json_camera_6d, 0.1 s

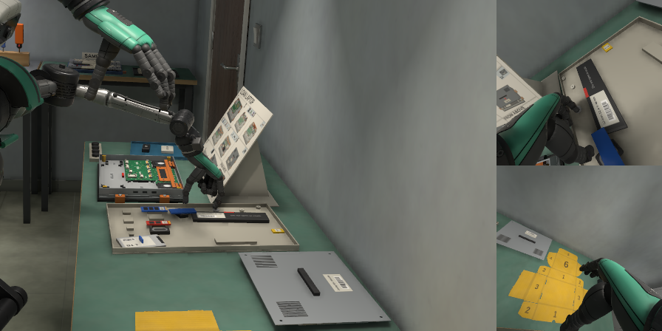R -183 -106 1099, -8 96 27, 99 10 -5, 96, tips 15 -12 123, 21 106 124, 4 106 125, -13 107 122, -28 104 102. L -126 97 1912, -28 94 19, -89 -18 -41, 47, tips 15 -5 123, 15 -89 125, 6 -44 74, -10 -40 66, -21 -39 60. Base. Camera 658, 8 -96 -27
{"right": {"position": [-0.183, -0.106, 1.099], "rotation": [0.070, -0.267, 0.961, 0.994, 0.098, -0.046], "gripper": 0.096, "thumb": [0.015, -0.012, 0.123], "index": [0.021, 0.106, 0.124], "middle": [0.004, 0.106, 0.125], "ring": [-0.013, 0.107, 0.122], "little": [-0.028, 0.104, 0.102]}, "left": {"position": [-0.126, 0.097, 1.912], "rotation": [0.353, 0.284, -0.892, -0.893, -0.181, -0.411], "gripper": 0.047, "thumb": [0.015, -0.005, 0.123], "index": [0.015, -0.089, 0.125], "middle": [0.006, -0.044, 0.074], "ring": [-0.010, -0.040, 0.066], "little": [-0.021, -0.039, 0.060]}, "base": [0.000, 0.000, 0.000]}

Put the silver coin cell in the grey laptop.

{"right": {"position": [-0.183, -0.106, 1.099], "rotation": [0.070, -0.267, 0.961, 0.994, 0.097, -0.046], "gripper": 0.096, "thumb": [0.015, -0.012, 0.123], "index": [0.021, 0.106, 0.124], "middle": [0.004, 0.106, 0.125], "ring": [-0.013, 0.107, 0.122], "little": [-0.028, 0.104, 0.102]}, "left": {"position": [-0.126, 0.101, 1.913], "rotation": [0.353, 0.284, -0.892, -0.889, -0.195, -0.414], "gripper": 0.047, "thumb": [0.015, -0.005, 0.123], "index": [0.015, -0.090, 0.125], "middle": [0.007, -0.044, 0.074], "ring": [-0.010, -0.040, 0.066], "little": [-0.021, -0.039, 0.060]}, "base": [0.000, 0.000, 0.000]}
